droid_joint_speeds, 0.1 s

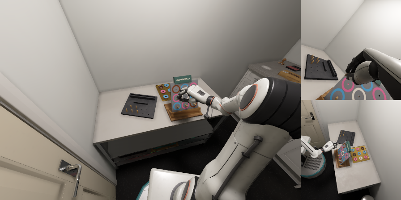R joints 25 20 119 -64 -83 64, 634 23 238, 43 47 -77, 47 61 64, 0, tips 21 58 177, 34 77 178, 9 75 178, -14 59 85, -30 57 77. Torso joints 529. Base. Head 8 45. Camera 22 167 799, 71 10 -70, 13 -99 0

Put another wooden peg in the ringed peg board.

[0.38, 0.27, 0.07, 0.69, -0.43, -0.52, 1.00, 0.000, 0.000, 0.000, 0.000, 0.000, 0.000, 0.000, 0.000, 0.000, 0.000, 0.000, 0.000, 0.000, 0.000, 0.000, 0.001, 0.000, 0.000, 0.00, 0.00, 0.00]
